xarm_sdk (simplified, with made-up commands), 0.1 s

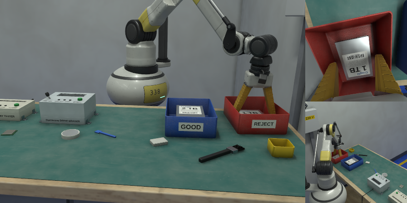R 658 57 895, -7 6 -100, -63 -77 0, 111. Camera 1197 -859 1249, -75 60 -29, 63 78 0
arm.set_servo_cartesian([657.8, 56.7, 895.4, -180.0, 5.3, -39.4])
arm.set_gripper_position(850)

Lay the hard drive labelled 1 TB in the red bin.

arm.set_servo_cartesian([653.6, 56.2, 945.4, -179.9, 5.3, -39.3])
